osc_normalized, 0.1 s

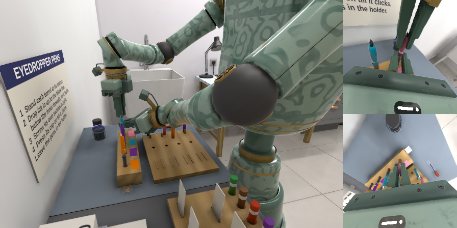R 472 -119 123, 0 0 -100, -49 -87 1, 9. L 465 -114 82, 76 -55 -34, -59 -81 1, 11. Base. Camera 451 496 367, -23 -89 -39, -97 25 0

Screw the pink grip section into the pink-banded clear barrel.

[0.000, -0.003, -0.001, -0.001, 0.007, -0.292, 1.00, 0.000, 0.000, 0.000, 0.000, 0.000, 0.000, 1.00, 0.000, 0.000, 0.000]
